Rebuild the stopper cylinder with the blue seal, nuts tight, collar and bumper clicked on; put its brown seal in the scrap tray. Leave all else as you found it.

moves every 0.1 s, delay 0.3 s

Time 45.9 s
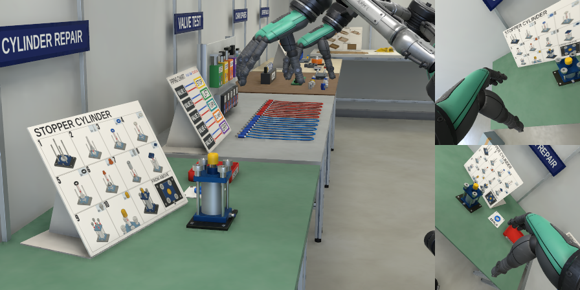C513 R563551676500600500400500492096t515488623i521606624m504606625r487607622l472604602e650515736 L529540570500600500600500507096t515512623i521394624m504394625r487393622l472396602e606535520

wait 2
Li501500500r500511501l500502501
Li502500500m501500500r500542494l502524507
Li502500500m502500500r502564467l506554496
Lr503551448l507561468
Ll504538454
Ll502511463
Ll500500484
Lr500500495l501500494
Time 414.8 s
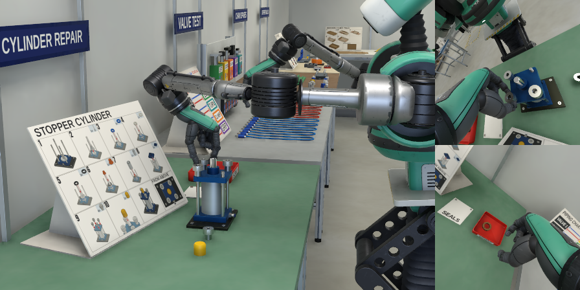C513 R530576716500600500402500520022t515522624i515573626m507544574r490540566l479539559e620563752 L493598633501600501400501496010t518471625i515437625m506455562r490457556l478458551e532549585

L500498499
hold
L501499500499506501500e502493507
L501499500499518501500t493479492e508486518
L500498500500521501500e509485520
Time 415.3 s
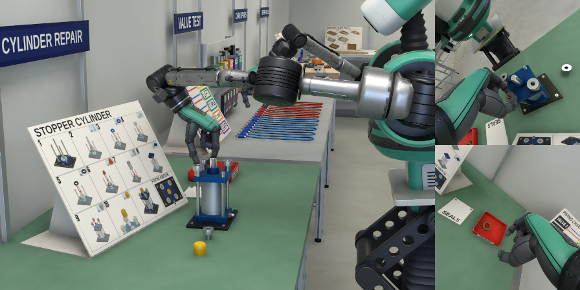C513 R530576716500600500402500520022t515522624i515573626m507544574r490540566l479539559e620563752 L493598633501600501401501516009t519470625i515437625m506455562r490457556l478458551e534544592

L500497500500513500500
L500498499t492480493i504520493
hold
hold
hold
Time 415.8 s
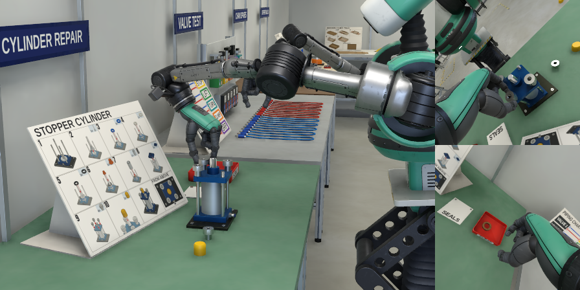C513 R530576716500600500402500520022t515522624i515573626m507544574r490540566l479539559e620563752 L493598633500600500407500537009t519470624i515436625m506455562r490457556l478458551e536540598

hold
L501497500
hold
Lt492480493
hold
hold
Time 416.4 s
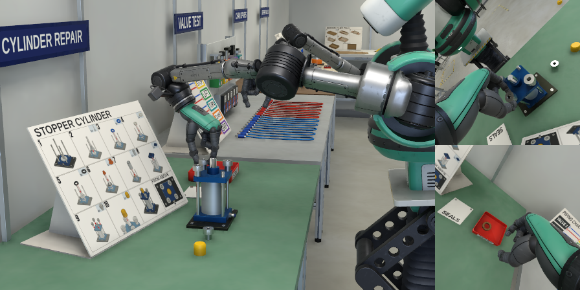C513 R530576716500600500402500520022t515522624i515573626m507544574r490540566l479539559e620563752 L493597633501600500407501537009t518470624i516436625m506455562r490457556l478458551e536540598

Lt495489497i501512497
Lt500499500i500501500
Lt500501500i500499500
Lt500501500i501499500
Lt500501500i501498500
Lt500502500i500498500
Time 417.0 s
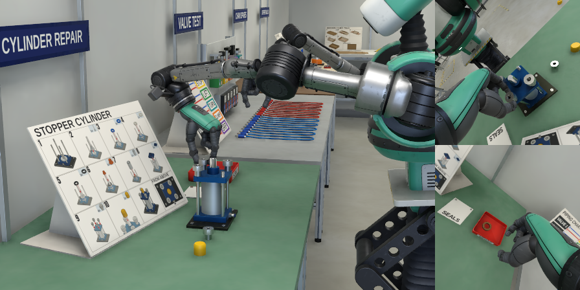C513 R530576716500600500402500520022t515522624i515573626m507544574r490540566l479539559e620563752 L493597633501600500407501537010t517470625i516436626m506455562r490457556l478458551e536539598

Lt499506499i500495499m500501504r500501502l500501501
Lt498505499i499496499m500501506r500500504l501502505
Lt498503500i499497500m500500506r500501504l500502503
Lm500500506r500503504l501502505
L500493500t499500500m500500505r500502504l500501504e503494503
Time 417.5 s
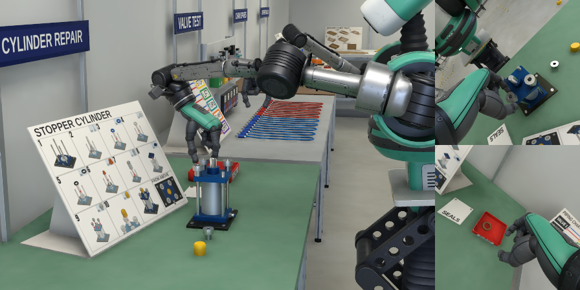C513 R530576716500600500402500520022t515522624i515573626m507544574r490540566l479539559e620563752 L493597633500600500407500538017t518476625i516431625m506456565r490458557l478458551e537539598

L500480499500500501500m500500502r500502504l501501504e506481508
L501472495500492501500m500500502r500500502e504475498
L501477487500476500500t499500500m500500502r500500502e497478475
L501486478500461499500l500500501e490482448
L501496472500451499500r500500502e489487426
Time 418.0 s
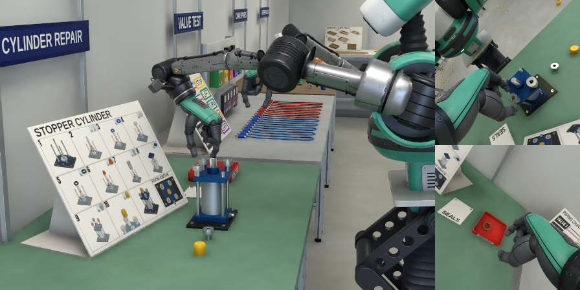C513 R530576716500600500402500520022t515522624i515573626m507544574r490540566l479539559e620563752 L493592633500600500407500536020t516477624i515429626m506456572r490460564l479461558e538536599

L501498470501446500500e493492412
L502499471501444500500e503501407
L504501472501444500500e512513408
L504504472501444500500e520521414
L502508472501444500500e530518423
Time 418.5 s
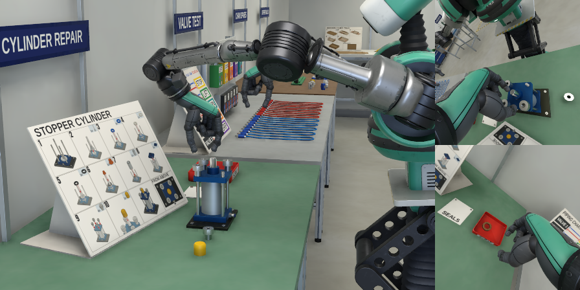C513 R530575716500600500402500520022t515522624i515573626m507544574r490540566l479539559e620563752 L494587621500600499409499458020t515478624i515429626m506456574r490460566l479461560e535527571

L501514472501444500500e536509436
L501517474501445501500
L502518475500447501500e537509456
L502518477500450501500e533508466
L502518479501453501500e528506475
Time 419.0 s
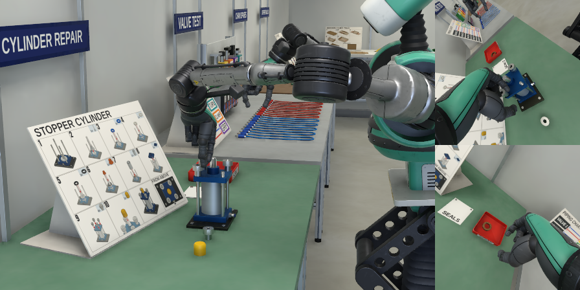C513 R530575716500600500402500520022t515522624i515573626m507544574r490540566l479539559e620563752 L496591607500600499479499402020t515478624i515429626m506456574r490460566l479461560e547533529

L502517482501456501500e520513482
L502521484500458500500e512523486
Re500501500 L500527485500457500500e504525493
Re500502500 L499532488499460501500e496520500
L499533494499467501500
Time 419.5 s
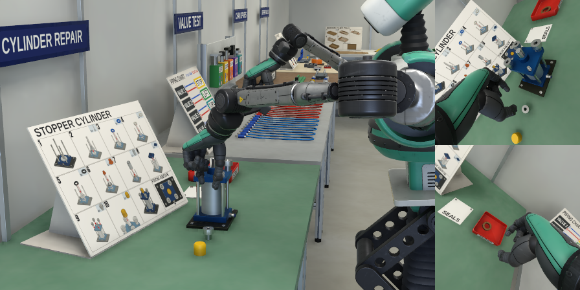C513 R530575716500600500402500520022t515522624i515573626m507544574r490540566l479539559e620563752 L497602595501600500570500428020t515478624i515429626m506456574r490460566l479461560e563538512

L499527499499477501500
L499515500499488501500
hold
hold
hold
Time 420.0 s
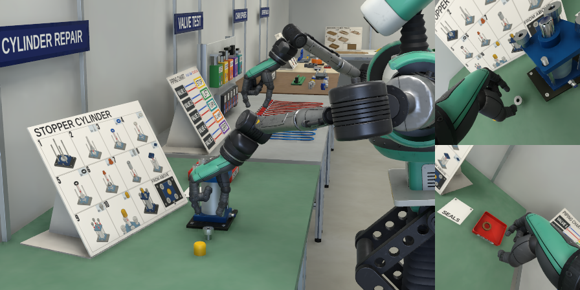C513 R530576716500600500402500520022t515522624i515573626m507544574r490540566l479539559e620564752 L497616591500600501597500476020t515478624i515429626m506456574r490460566l479461560e561546512

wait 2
L500501500
hold
L500501499
hold
L500500500
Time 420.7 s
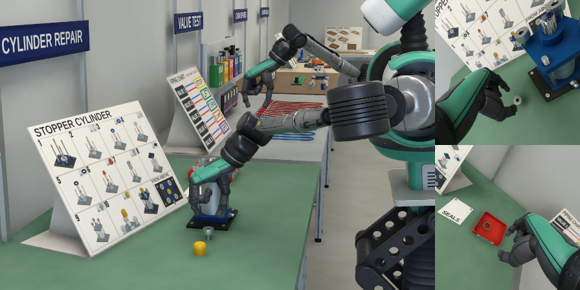C513 R530576716500600500402500520022t515522624i515573626m507544574r490540566l479539559e620564752 L497617591500600500598500480020t515478624i515429626m506456574r490460566l479461560e560547513

L500503500t500502500i500498500
L500510500
L500516500
L500517500
L500515500
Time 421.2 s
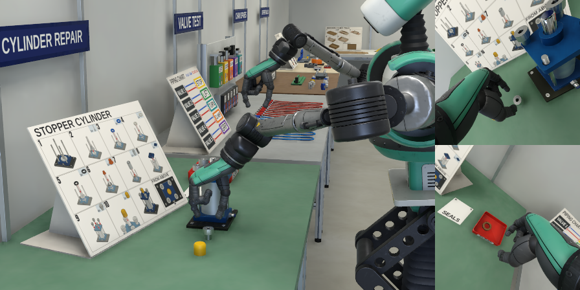C513 R530575716500600500402500520022t515522624i515573626m507544574r490540566l479539559e620564752 L497618591500600500598500480020t515478624i515429626m506456574r490460566l479461560e560547513

L500513500
L501511500
L501506500
hold
hold
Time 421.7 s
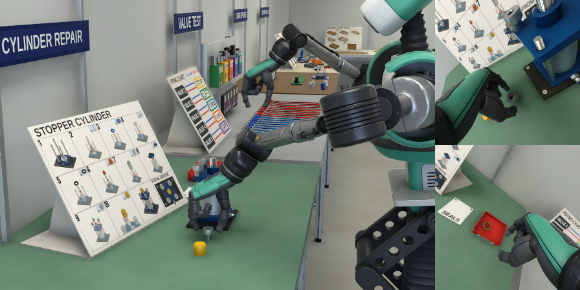C513 R530575716500600500402500520022t515522624i515573626m507544574r490540566l479539559e620564752 L497626591500600500598500480023t515479624i515427626m506456574r490460566l479461560e558549514

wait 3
L499499501
hold
L500499500
hold
hold
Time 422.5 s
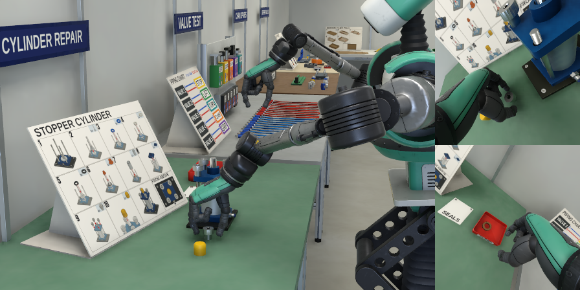C513 R530575716500600500402500520022t515522624i515573626m507544574r490540566l479539559e620564752 L497627591500600500598500480023t515479624i515427626m506456574r490460566l479461560e558550515

Lt500495500i499505500
Lt500489500i500511500
Lt500497500i500503500
Lt501493499i501507498m500501499r500499498l500500499
Lt501489497i501511497m500500497r500500497l501500497
Lt501487497i501513497
Lm500500497r500500497l501499497
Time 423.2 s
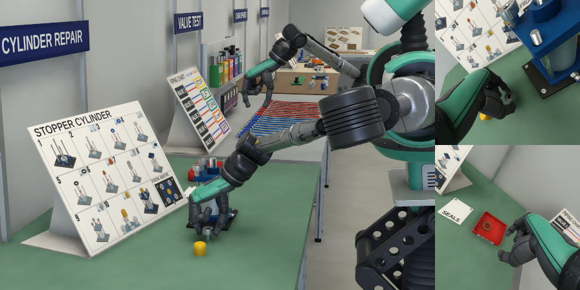C513 R530575716500600500402500520022t515522624i515573626m507544574r490540566l479539559e620564752 L497627591500600500598500480013t515473624i515434626m506456574r490460566l479461560e558550515

Li502510497m500500497r500500497l501500497
L500494500m500500497r500500497
L500479500500499500500m500500497r500500497l500500498
L500463500500496500500
L501453500500491500500m500500497r500499497l500499498e502485500
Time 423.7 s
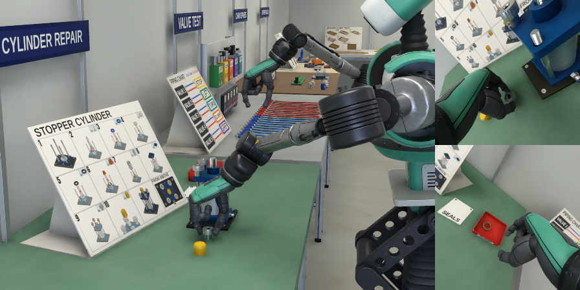C513 R530575716500600500402500520022t515522624i515573626m507544574r490540566l479539559e620564752 L497627591500600500598500480010t515471624i515437625m507456569r490460561l479461555e558550515

L502450504500482499500
L504451511500469499500
L507455519500458499500m500500497r499499499l500499499
L508458525500451500500e460470553
Re502497501 L510463529499448500500e460469564
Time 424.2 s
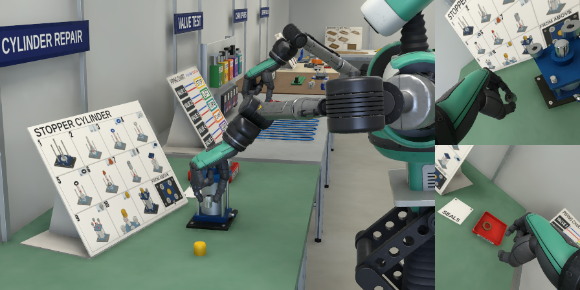C513 R530575716500600500402500520022t515522624i515573626m507544574r490540566l479539559e620564752 L497606592500600500600500500010t515471624i516437625m507456565r491459558l479460552e559544514

L511474531499447499500m500499499r500499499l500499499e468468572
L512486531499447499500e480463574
L511495529499446499500e492461574
L509502525499454500500e500469563
L506512516499473501500e502484540
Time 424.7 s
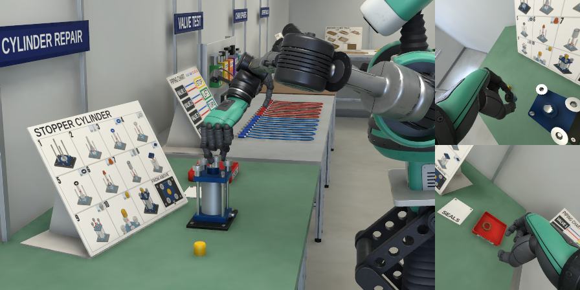C513 R530575716500600500402500520022t515522624i515573626m507544574r490540566l479539559e620563752 L502589604500600501569499573010t515471624i516437625m507456563r490459557l478459552e541529541

L503516507500490500500e502493520
L501510500
hold
L500500500
hold
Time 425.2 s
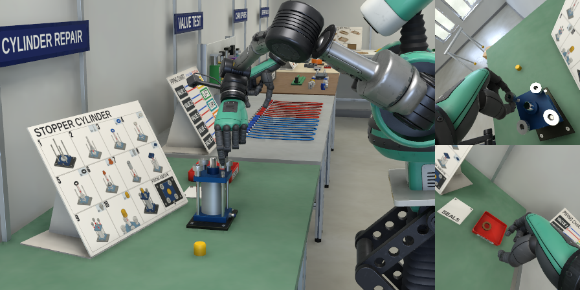C513 R530576716500600500402500520022t515522624i515573626m507544574r490540566l479539559e620563752 L505593615500600500511500599010t515471624i516437625m507455562r490458556l478458551e539517567

hold
L500501501
L500503501
L500504501
L500504500
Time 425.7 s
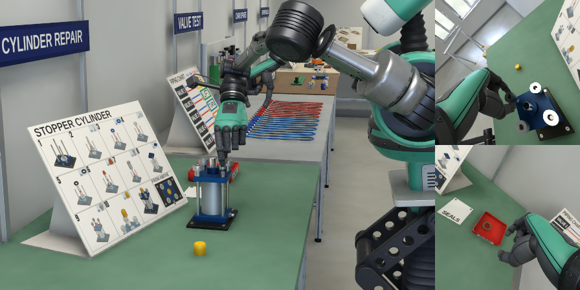C513 R530576716500600500402500520022t515522624i515573626m507544574r490540566l479539559e620563752 L505593615500600500512500599010t515471624i516437625m507455562r490458556l478458551e539517568

L500504500
L500504500
L500504500
L500505500
L500505500
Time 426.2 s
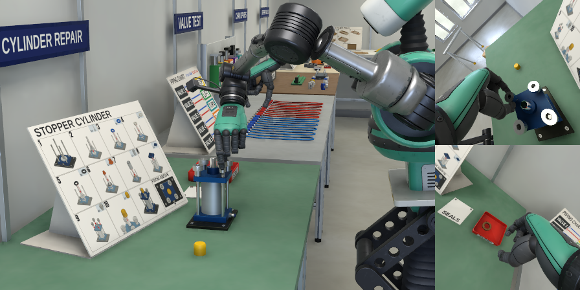C513 R530575716500600500402500520022t515522624i515573626m507544574r490540566l479539559e620563752 L505595615500600500512500599010t515471624i516436625m507455562r490458556l478458551e539518568

L500504500
L500502501500500501500t503490497r500499499
L500499500500500500500
hold
L499500500
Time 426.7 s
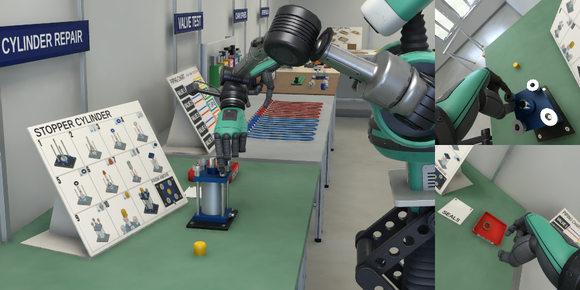C513 R530575716500600500402500520022t515522624i515573626m507544574r490540566l479539559e620563752 L505597615500600500512500599010t514470624i516436625m507455562r490458556l478458551e538519569

hold
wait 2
L499500501500501501500t503488497i502513496
L499500501500503501500t503485496i502516495
L499500500500507500500
L499500500500514500500
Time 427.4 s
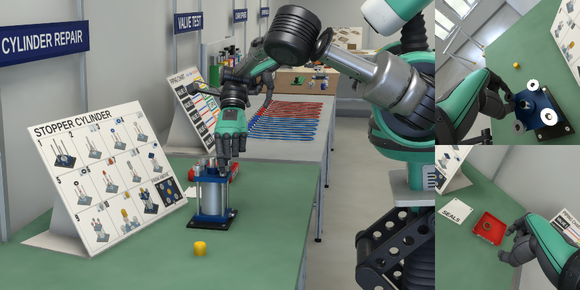C513 R530575716500600500402500520022t515522624i515573626m507544574r490540566l479539559e620563752 L505597615500600500512500599010t515470624i516436625m507455562r490457556l478458551e538519568

L499500500500532500500
L498500499500550500500e510488470
L498500499500559500500
L498499499500561500500e515496452
L498500499500561500500
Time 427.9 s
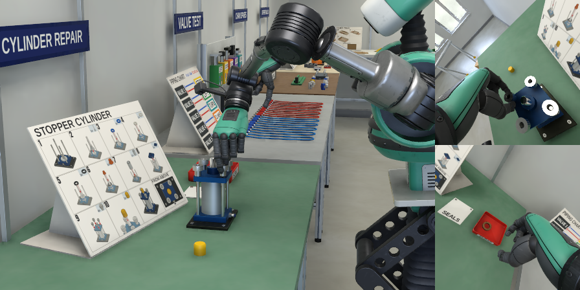C513 R530575716500600500402500520022t515522624i515573626m507544574r490540566l479539559e620563752 L505597615500600500537500593009t515470624i515436625m507455562r490457556l478458551e539517565

L498500500500560500500t502483495e517520438
L499500500500557500500
L499500500501555500500
L499500500501550500500
L499500500501543500500e514514476
